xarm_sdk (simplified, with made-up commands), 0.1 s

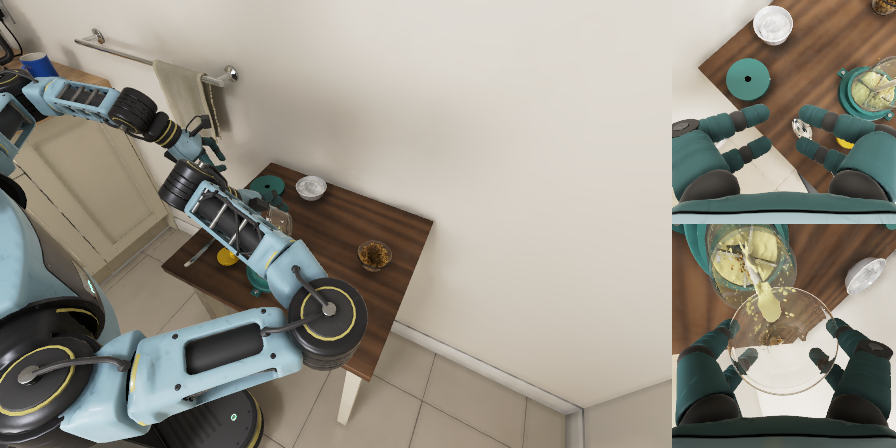R 443 -104 165, 58 -14 -80, 65 67 36, 89, tips 19 -54 131, 19 52 132, -19 38 131, -19 -39 131. L 467 130 170, 51 -30 -81, -50 -87 0, 24, tips 19 20 109, 19 -20 109, -19 -20 109, -19 20 109. Base. Camera 190 -484 679, 51 42 -75, 67 -74 3
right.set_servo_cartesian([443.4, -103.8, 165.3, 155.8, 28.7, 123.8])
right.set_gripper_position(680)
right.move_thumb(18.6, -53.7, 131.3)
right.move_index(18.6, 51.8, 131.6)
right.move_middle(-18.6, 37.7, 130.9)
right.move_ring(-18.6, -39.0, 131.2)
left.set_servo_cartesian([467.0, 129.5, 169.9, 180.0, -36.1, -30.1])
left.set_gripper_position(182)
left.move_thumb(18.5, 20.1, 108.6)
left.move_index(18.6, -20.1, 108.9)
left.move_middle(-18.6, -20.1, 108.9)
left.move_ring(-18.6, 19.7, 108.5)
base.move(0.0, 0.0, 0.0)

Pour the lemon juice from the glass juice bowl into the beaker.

right.set_servo_cartesian([439.2, -101.7, 168.4, 153.5, 34.2, 122.6])
right.set_gripper_position(566)
right.move_thumb(18.3, -35.9, 132.7)
right.move_index(19.6, 22.1, 130.9)
right.move_middle(-17.6, 5.7, 122.9)
right.move_ring(-17.6, -6.0, 123.2)
left.set_servo_cartesian([467.1, 129.4, 170.4, 180.1, -36.1, -30.1])
left.set_gripper_position(184)
left.move_thumb(18.5, 20.0, 107.9)
left.move_index(18.6, -21.0, 108.7)
left.move_middle(-18.6, -19.8, 108.7)
left.move_ring(-18.6, 19.4, 108.1)
base.move(0.1, -0.2, 0.0)
